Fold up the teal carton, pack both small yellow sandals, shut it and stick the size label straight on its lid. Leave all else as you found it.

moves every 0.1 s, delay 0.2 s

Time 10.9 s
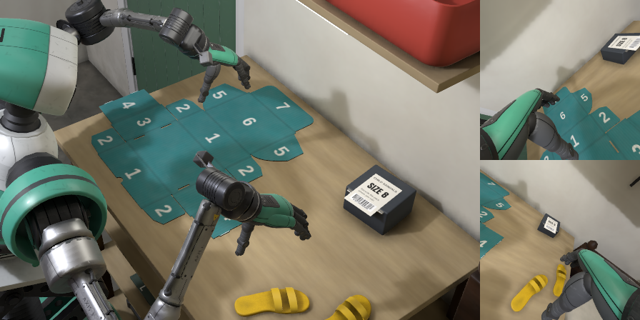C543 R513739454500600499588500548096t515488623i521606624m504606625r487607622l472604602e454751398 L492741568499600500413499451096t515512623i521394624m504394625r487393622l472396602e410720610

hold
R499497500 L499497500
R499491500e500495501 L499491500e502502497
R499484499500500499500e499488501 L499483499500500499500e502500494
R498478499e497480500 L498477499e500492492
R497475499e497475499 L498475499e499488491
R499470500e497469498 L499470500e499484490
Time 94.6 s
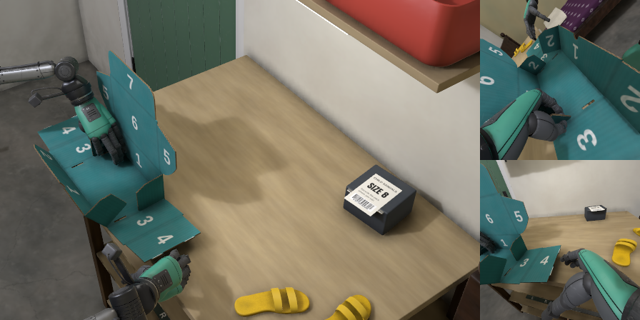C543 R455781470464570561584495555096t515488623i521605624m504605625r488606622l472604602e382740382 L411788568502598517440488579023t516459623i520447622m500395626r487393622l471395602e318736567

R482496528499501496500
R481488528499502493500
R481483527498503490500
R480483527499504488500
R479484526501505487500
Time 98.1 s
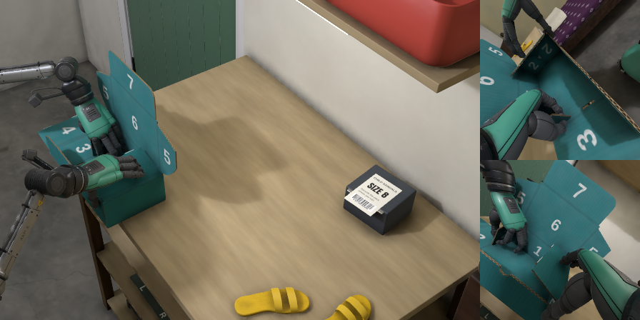C543 R431769519520594526567467567096t516488623i521598626m504605625r488606622l472604602e374760415 L411788568502598517440487579023t516459623i520447622m500395626r487393622l471395602e318736567

R498507508482491499500
R497507503484491497500i500498500
R498507498487489496500t500502501i500499500
R499507492491486496500
R501505489494484496500t499500500i500499500
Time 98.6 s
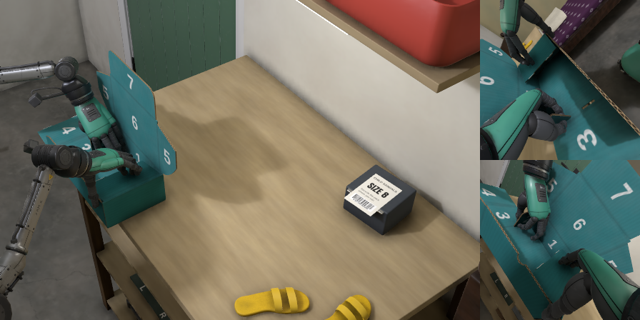C543 R428772521521598498552490585095t516491624i522596627m504605625r488606622l472604602e385755423 L411788568503598517440488579023t516459623i520447622m500395626r487393622l471395602e318736567

R505505490495483495500
R508505494496484494500t499499499i499498500
R509505497497487495500t500498500
R508504498498491497500i499496501
R506502499499495499500t500498500i499494502
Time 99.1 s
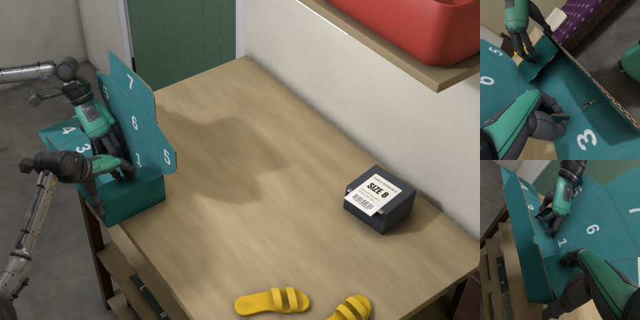C543 R429773516531595496529495596096t515491624i522599626m504606625r488606622l472604602e389752417 L411788568503598517440488579024t516459623i520447622m500395626r487393622l471395602e318736567

Ri499493502
hold
hold
R505503504500495500500t500504501m500497500r500498500l500498501
R506503507500488500500t500510501i500494499m500492500r500492500l500494503
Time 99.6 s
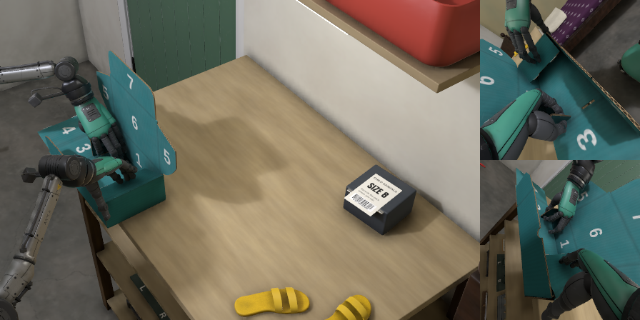C543 R431774516534594497519496598096t515488623i521598626m504606625r488606622l472604602e391750415 L411788568503598517440488579024t516459623i520447622m500395626r487393622l471395602e318736567

R507503508500485500500t500514501i500492499m500488500r500488500l500493504
R507504508500485501500t500500501i500494499m500488500r500489500l500496502
R508505508500484501500i500490500m500488500r500488500l500498501
R508505508500484500500t501498501i500501500m500501500r500494500l501495502
R509505507500484500500t501518502i500493500m500498500r500496500l501491503
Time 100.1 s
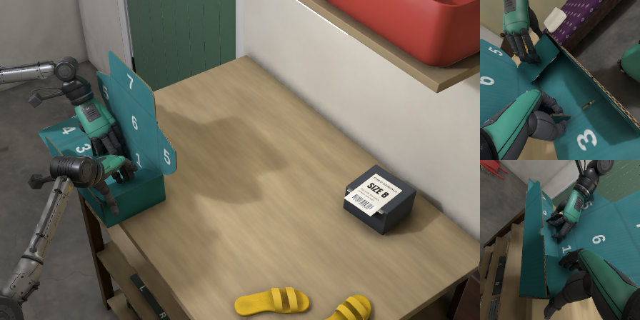C543 R433774519534594505497496600081t514495625i520590626m504592625r488592622l472597606e395747414 L411788568502598517440488579023t516459623i520447622m500395626r487393622l471395602e318736567

R509505506500485501500t501537501i500485499m500493499r500498500
R510505506500485501500t502547496i500477498m500487499
R511504506500484500500t502532495m500491499r500498500l500498500
R510504507500484500500t502530490i500482496m500490498r500494500l500494500
R510504509500484500500t503537484i500473493m500478497r500489500l500489500
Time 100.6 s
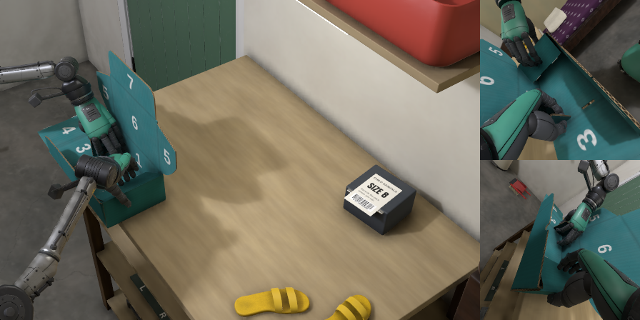C543 R436776521531594513472496596047t515518627i521577625m504583625r488586622l473588609e399744416 L411788568503598517440488579023t516459623i520447622m500395626r487393622l471395602e318736567

R510505510500484500500t500527489i500481496m500482498r500485500l500486500
R509505511500485500500t498515495i499492499m500492500r500484500l500484500
R504511510499490500500t497503499i499501501m500503502r500487500l500487500
R501518508498497499500t496500500i500503501
R499520507497500499500t498498500i500504501m500503501
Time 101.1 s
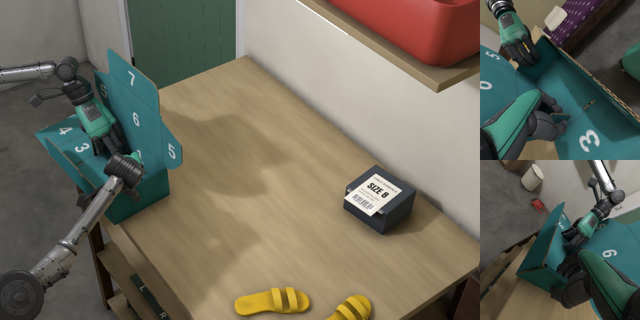C543 R441777523527594522444496583017t517528623i521559623m504561623r488567622l473569609e403740423 L412788569502598518439487578022t516460623i520447622m498400626r486393622l471395602e318736567

R499517505497501499500t500499500m500502501
R500510503t502499500i500502501m500502501
Rt502499501
hold
Rt501503500i500497500m500498500l500498500
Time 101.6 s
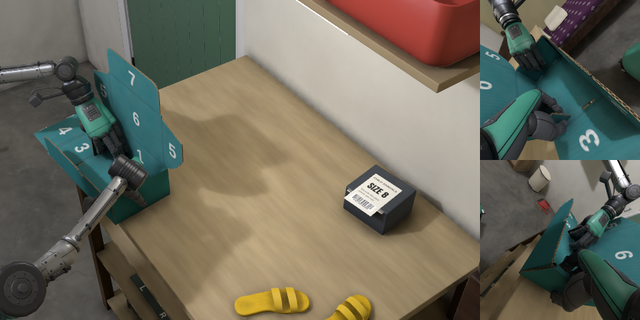C543 R441784525528594519444500583029t513521624i521564625m504566625r488562622l473564609e403741426 L412788569502598518439487578022t517460623i520447622m498399626r486393622l471395602e318736567

Rt501506499i500496499m500497500r500499499l500497500
R502502500t501515497i500492498m500495499r500497499
R502502500499500499500t502524493i500487496m500494498r500496499
R502502499t503530490i499484495m501493497r500496499
R502502499499501500500t504530490i499484494m501492497r501495498
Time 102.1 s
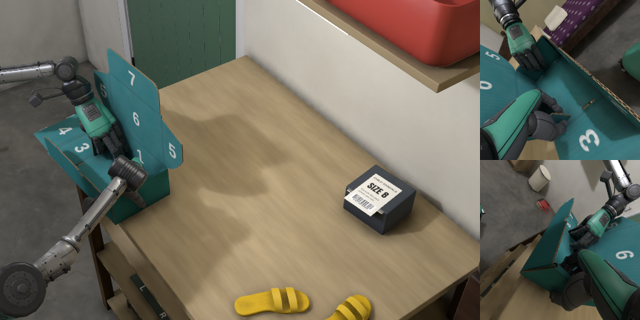C543 R441784525528594519444500583025t514523624i521563625m504564625r487562622l473561609e402741425 L412788569502598518439487578022t517460623i520447622m498399626r486393622l471395602e318736567

R503502499499501500500t504533488i499482493m500492497r501494498
R503502499t505536485i500480492m500491496
R503501498t505537484i500480492m500491496
R502501499499501500500t505538483i499478491m501488496r500494498l500498500
Rt504534484l500495500
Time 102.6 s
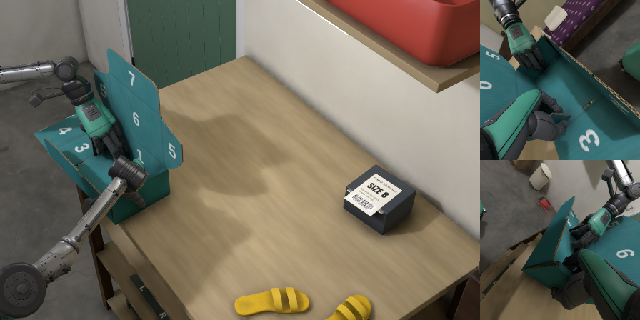C543 R442784523530594517444502583013t515530623i521557624m504559623r488559621l473561609e403741425 L412788569502598518439487578022t517460623i520447622m498400626r486393622l471395602e318736567

R500499503499500499500t504532484i498482492m500491497r500497499l500494500
R501499502m500492497
R501499501499501500500t504533483
R502499501m501492497l501497499
R502499501
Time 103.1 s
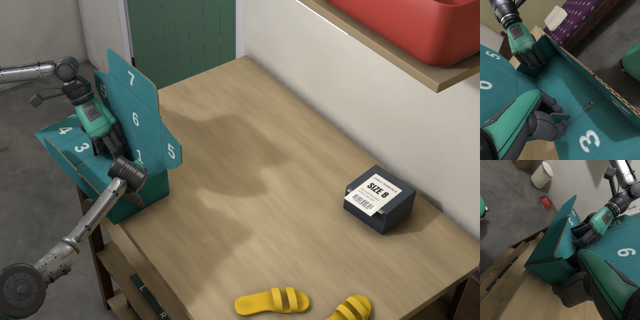C543 R442784522530594516445504583004t515535622i520552623m504555623r488556620l472556610e403740424 L412789569502598518439487579021t517460623i520447622m498400626r486393622l471395602e318736567

R502499500500501499500
R503498500499501499500
Rm500491495r500497499
R503498500
R503498499
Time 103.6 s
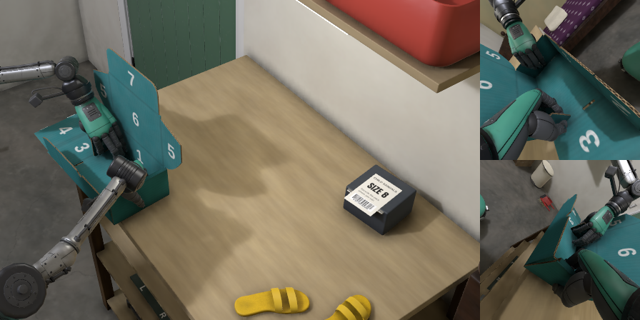C543 R442784522531594514445505584004t515535622i520553624m505555624r488557620l472556610e403740424 L412789569502598518440487579022t517460623i520447622m498400626r486393622l471395602e318736567

hold
R504498498t504535483i499480491m501487494r501496499l502497499
hold
hold
R504498498
hold
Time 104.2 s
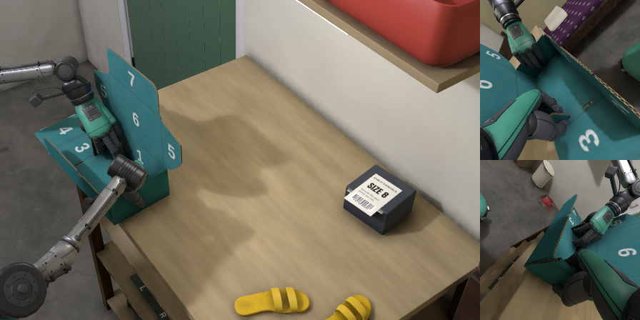C543 R443784522531594514445506583004t515535623i522553625m503555624r488557621l473556609e403740424 L412789569502598518440487579022t517460623i520447622m498399626r486393622l471395602e318736567

hold
hold
Rt502532485i498482492l500498499
R503502499503500499500t501524490i498487494m502489494
R503506498506499498500t500517494i499490496m501490495r500497499
R503510497510498497500t500513496i500493498m501492496r500498499l500499500
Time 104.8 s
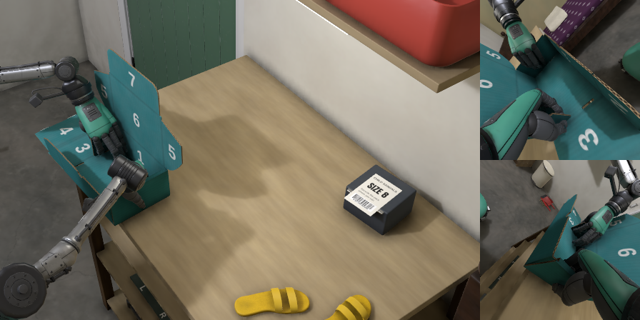C543 R443784522531594514445505583004t515535623i520553625m503555624r488556621l473556609e403740424 L412789569503598518440487579022t517460623i520447622m498398626r486392622l471395602e318736567

R503514496513497496500t499511497i500495498
R503518496513497496500t500509498i500496499m501494497r500499500 L497516500
R503518496511497497500t501508498m500495498l501498499
R504516497506498499500t503507498l502498499
R504517498502499500500t504509497i500496498m500499500r500500501l501498500
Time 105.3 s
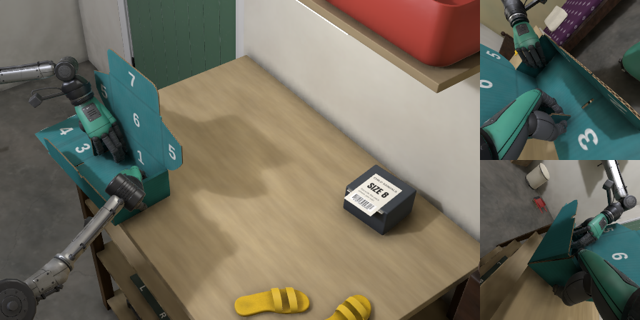C543 R443786522535587535441492580005t512533624i521553625m505554623r488556621l472557610e398745417 L412789569503598518439487579023t516460623i520447622m498397626r486392622l471395602e318736567

R504519498m500500501l500499500
Rt503509498i500497499 L498517500
R504520498t503508498r500498499l500498499
R503521498
Rl500499500
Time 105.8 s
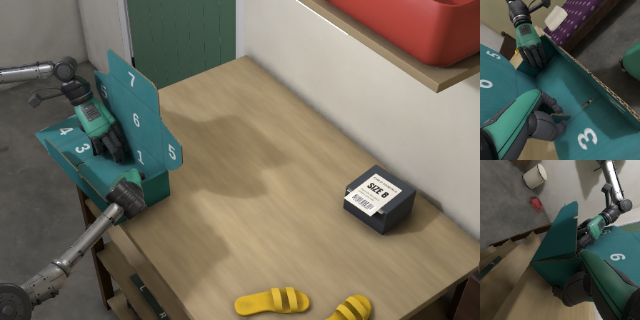C543 R443787522535586537441491580006t513532624i521552625m504554625r488556622l472557610e398745418 L411789569503598518439487578023t516460623i520447622m498397626r486392622l471395602e318736567

R504521497i500498499r500499500
hold
R504521498502499499500
Rl500498499
hold
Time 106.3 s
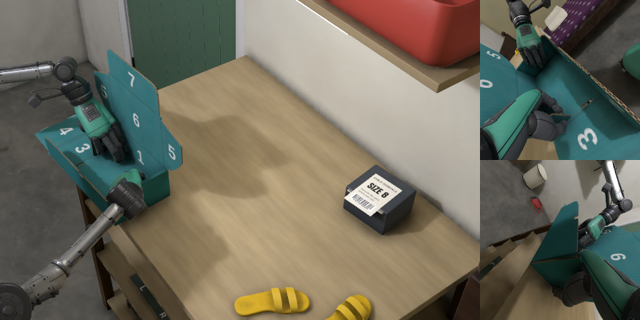C543 R443787522535586537441490580006t513532624i521551625m504554625r487555622l472557610e398745418 L411789569503598518439488578023t516460623i520447622m498397626r486392622l471395602e318736567

hold
R504522497 L498509501t500492497i500506497m503498499r501501500
L498503501t500501500i500501500m500501500r500501500
L500499500i500499500m500500501r500499500l500499499
L501495500t500501500i500499500m499500500r500497499l500498498
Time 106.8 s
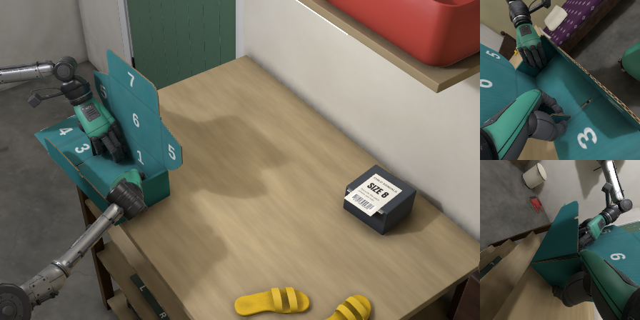C543 R443787522535586537441490580006t513532624i521551624m504554625r487555622l472556609e398745417 L411788569501598519440486578025t516461623i520446622m498395625r485392622l471395602e318735567

R504521497 L502487500i500499500r501499499l500499499
L503481501r501501500l500501501
L503486501m500502501r501503501
L503495501m500503501r501504501l500503502
Lm500504501r501504500l500504502
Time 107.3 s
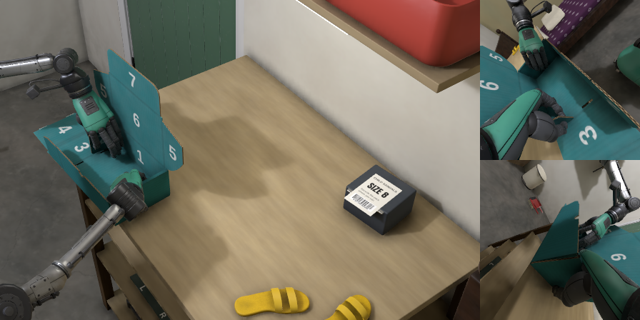C543 R443787522535586538440489579006t513532624i521552625m504554625r487555622l472556609e398745417 L410782569498598520441483579027t516462623i520444623m498395625r485392621l471395602e318733569

Lm500504500r501504500l500504502
Lm500504500r501504500l500503502
Lm500505500r501504500l501504502
L504503501m500505500r501504500
L505504501m500505500r500504500l500503502
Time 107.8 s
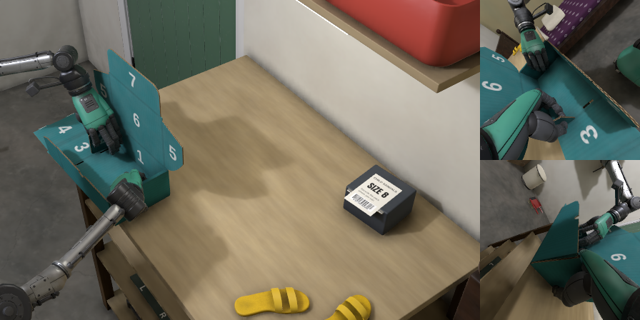C543 R443787522535586538440489579006t513532624i521552625m504554625r487555622l472556609e398745417 L410781569498598520441483579024t516462623i520444623m499401626r486399622l472401605e318733569

L506505501m500504500r500504500l500502501
Lm500504500r500504500l500503502
Lm500505500r501504500l500503501
Lm500505500r501504500l500503501
Lm500505500r501504500l500503501
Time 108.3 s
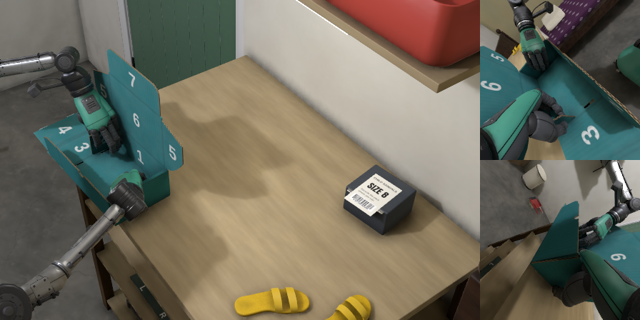C543 R443787522535586538440489579006t513532624i521552625m504554625r487555622l472556609e398745417 L411782569498598520441483579021t516462623i520444623m499408626r486406622l472406608e319733568

Lm500504500r500504500l500504501
R505515498501498499500t501504499i500499500l500499500 L502498501t500499500m500504500r500504500
R509501499501496499500t500501500i500499500r500499500l500499500 L501490500t500508500i500492501m500497500r500497500l500498500
R512491500501495499500t500499500i500501500m500501500r500501500l500501500 L499478499t499523501i500477502m501489499r501490500l500493498
R512485502502495499500t500498500i500501500m500502500r500502500l500502500 L497465496t499528501i501474502m503489499r501492500
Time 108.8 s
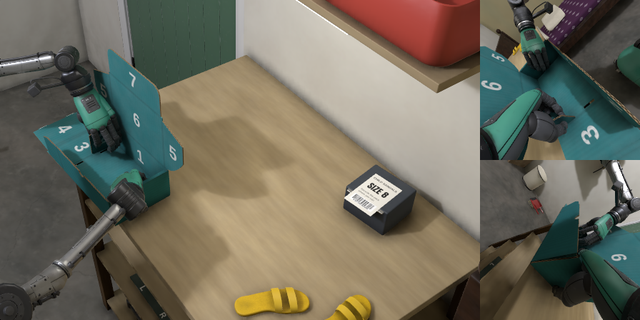C543 R444787522534586538438490578007t513531624i521552625m504554625r487555622l473556609e398745418 L411780569498598520441483579020t516463623i520443623m500413626r486411622l472410609e319733569

R506479502501496500500t500498500i500503500m500503500r500503500l500502500 L492460496499498500500i501481501m502495499r501498500l500496498
R501473501t500498500i500503500m500503500r500503500l500502500 L487465499497494501500t500511500i501490501m503501500r501503500l500499500
R499469502497500503500t501493500i500512500m500511500r500509500l499510500 L484478503494490502500m502503500r501504500l500501500
R498471503492500507500t501488500i500518500m500515500r500515500l500515500 L484490507492486502500i500498500m501504500r500504500l500502501
R498475505489501510500t501485500i500521500m500516500r500518500l500519500 L483498510492484503500t500501500m500504500r500504500l500503501
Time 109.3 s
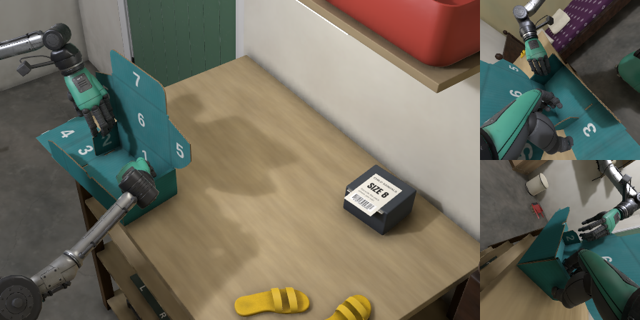C543 R447777523532586540435489575014t513528624i521555625m504558625r487559622l473559609e402742419 L407765568496598517437484576066t515491625i521415626m503405625r487406622l472405607e317730572

R497479506487501511500t501483500i500520500m500518500r500519500l500520500 L482500511491484503500m500504500r500504500l500503501
R493483509485501512500t501484500i500517500m500518500r500517500l500516499 L481499510491484503500m500504500r500504500l500504501
R488488515484501512500t501491500 L481499509491483503500m500504500l500503501
R484495521485501512500t500498500m500506500 L481500509491483502500m500503500
R481503525486501510500l500502500 L482502511491484501500m500502500
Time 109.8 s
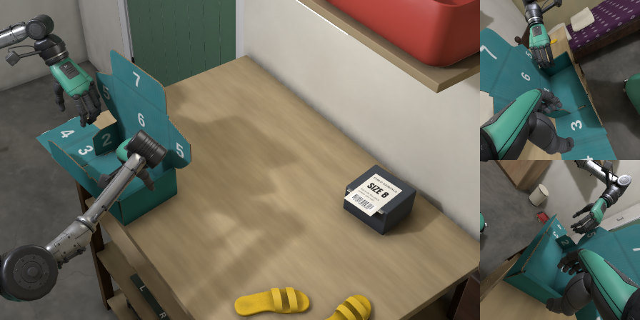C543 R443765526513598516437495578069t515503624i521587625m504587625r487588622l472589609e409732433 L397763573489599498417491555065t515492625i521414625m504412625r487412622l472410609e305733576

R481513524488501508500 L483503511491484499500
R485526519492500505500t500501500 L484505510491484497500e470504502
R490535511496500502500 L484507510492484496500
R493535506 L484507510492484496500
R496531503500500500500 L484507509491484496500
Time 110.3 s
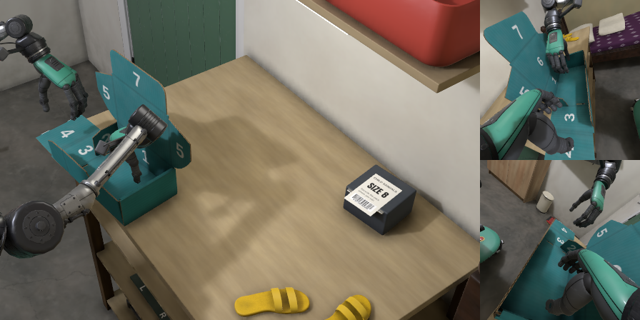C543 R435772535501600499438502579069t515505624i521589625m504589625r487589622l472591609e408728448 L389764577493598481405500532064t515492625i521414625m504413625r487413622l472411609e293735576

R498525502 L484507509491484496500
R499520501 L484507509491484496500
R499514500 L484507510491484496500
R500508500 L483508508492484496500
L483509506492484496500
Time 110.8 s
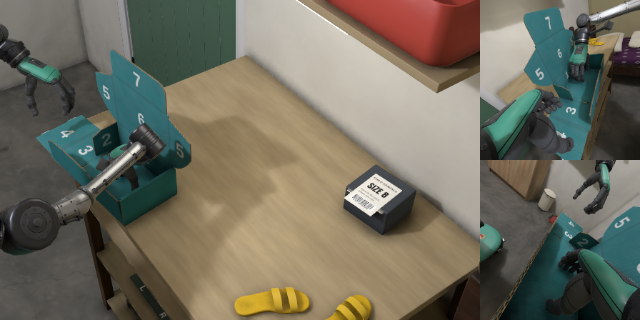C543 R434786537501600498438502579069t515505624i521589625m504589625r487589622l472591609e404731453 L381768582510593465401510499064t515492625i521414625m504413625r487413622l472411609e274738574

L481510500494484495500
Rm499500501 L479511492497483495500
L477512483500483495500
L476513477501483494500
L475514474502483494500
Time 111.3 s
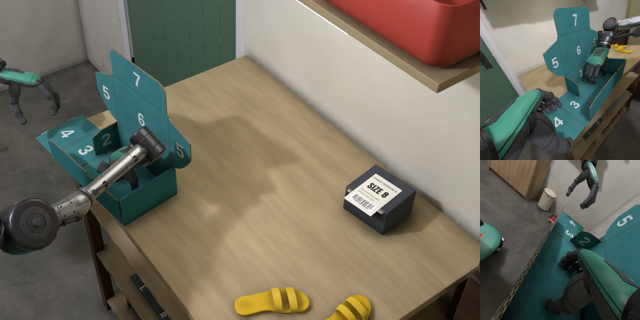C543 R434787537501600499438502579069t515505624i521589625m504588625r487589622l472591609e404731453 L371773580529589464407518469064t515492625i521414625m504413625r487413622l472411609e255738565

L475514474502482494500
R500501500m500501500 L475514474502482494500
L475515474502483494500
L479515473502484495500
L489515471502486496500
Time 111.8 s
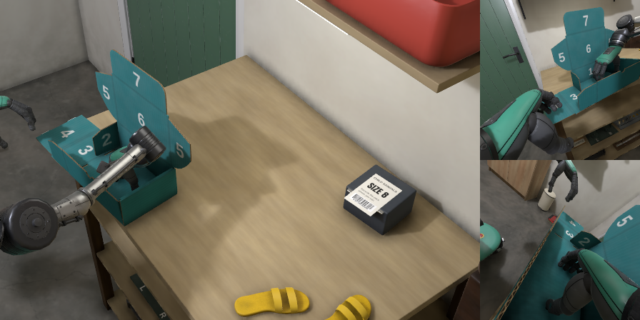C543 R434787537501600499438501579069t515505624i521589625m504588625r487589622l472591609e404731453 L361778569547585478422529445064t515492625i521414625m504413625r487413622l472411609e240742544

L503514469503489498500
L519513467504492499500e525516442
L526510468503495500500e525513462
L523508475502498500500e519509479
Rm500501501 L514505484502499500500e511504489
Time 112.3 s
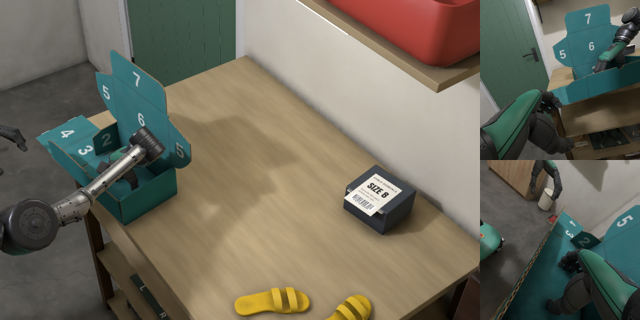C543 R434787537501600499438502579069t515505624i521589625m504588625r487589622l472591609e404731453 L361785553555583493437536432064t515492625i521414625m504413625r487413622l472411609e241750507

L506502493e505502496
hold
hold
hold
hold
